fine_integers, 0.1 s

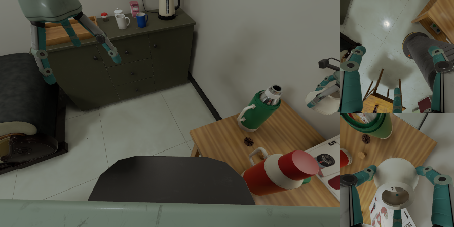R 452 -555 245, 1 0 -100, 32 -95 1, 91, tips 0 -57 146, 45 26 146, -45 26 146. L 398 215 450, 0 0 -100, 0 -100 0, 142, tips 0 82 147, 71 -41 147, -71 -41 147. Base. Camera 98 0 656, 57 1 -82, 2 -100 0
45170,-55463,24543,30954,5054,154,9138,0,-5679,14645,4495,2649,14637,-4488,2646,14632,39753,21472,45017,31416,40,-54,14210,0,8201,14657,7110,-4105,14652,-7109,-4105,14653,0,0,0

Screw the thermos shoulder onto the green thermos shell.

45852,-51826,29409,29238,11461,15,7670,0,-1602,13763,-408,-165,12463,362,-227,12450,39751,21494,45020,31403,37,-51,14210,0,8202,14656,7110,-4105,14652,-7109,-4105,14653,-9,-18,2
